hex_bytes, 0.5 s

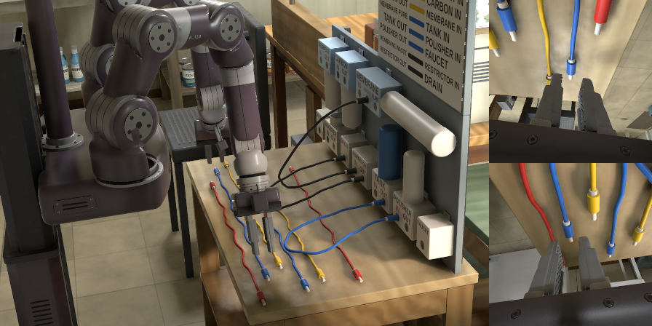R -13 842 1458, 9 91 -40, 97 0 23, 22. L -130 842 1958, -3 91 41, -100 1 -9, 22. Base. Camera 903, -3 40 91, 100 6 0

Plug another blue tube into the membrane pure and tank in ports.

8377EE9248297FE80DC2B81F7FE8EB77E7FE6E4C2B800800800
